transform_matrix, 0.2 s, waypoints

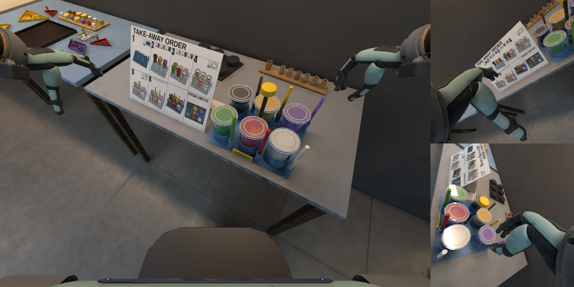R 419 -291 327, 0 0 -100, 97 25 0, 22, tips 12 22 104, 21 56 106, 5 57 105. L 417 294 326, 0 0 -100, -97 24 0, 81, tips 13 24 95, 18 -102 96, 3 -103 97. Base. Head 0 52. Camera 108 0 584, 56 0 -83, 0 -100 0
right matrix: -0.250 0.968 0.000 0.419 0.968 0.250 -0.002 -0.291 -0.002 0.000 -1.000 0.327; gripper: 0.022; thumb: 0.012 0.022 0.104; index: 0.021 0.056 0.106; middle: 0.005 0.057 0.105
left matrix: -0.242 -0.970 0.002 0.417 -0.970 0.242 -0.005 0.294 0.004 -0.003 -1.000 0.326; gripper: 0.081; thumb: 0.013 0.024 0.095; index: 0.018 -0.102 0.096; middle: 0.003 -0.103 0.097
base: 0.000 0.000 0.000
head: 0.000 0.900

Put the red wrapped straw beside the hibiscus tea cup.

done
